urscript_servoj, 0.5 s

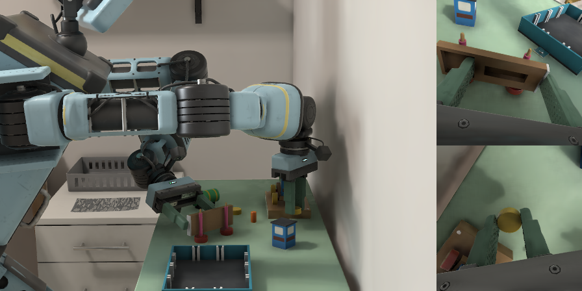R joints 128 21 -102 73 -83 81 -83, 615 -123 47, 0 0 -100, -71 -71 0, 27. L joints 130 -1 -128 121 -10 -62 -59, 405 -156 41, 53 -77 -35, -82 -57 0, 78. Torso joints 307. Base. Camera 306 -1586 509, 10 97 -21, 99 -10 -2
servoj([2.2323, 0.3598, -1.7839, 1.2784, -1.4527, 1.4155, -1.4563]) # right
rq_move(193) # right
servoj([2.2655, -0.0233, -2.2355, 2.1123, -0.1741, -1.0869, -1.0326]) # left
rq_move(75) # left
set_torso([0.307])
set_base([0.000, 0.000, 0.0000])

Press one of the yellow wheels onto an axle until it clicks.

servoj([2.3785, 0.5733, -1.7393, 1.7712, -1.3908, 1.4942, -0.8415]) # right
rq_move(216) # right
servoj([2.2631, -0.0236, -2.2371, 2.1113, -0.1760, -1.0876, -1.0325]) # left
rq_move(81) # left
